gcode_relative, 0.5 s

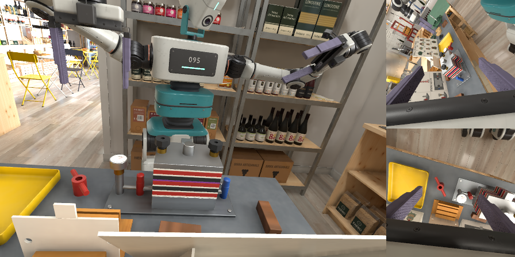R 427 -324 1155, 0 0 -100, 6 100 0, 128. L 397 282 1238, 3 -91 -42, -71 27 -64, 128. Base. Camera 955 -231 1265, -87 29 -39, 26 96 12

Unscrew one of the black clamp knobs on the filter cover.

T2 G91 G1 X17.3 Y-89.7 Z19.9 A1.4 B10.4 C-9.4 S128.0
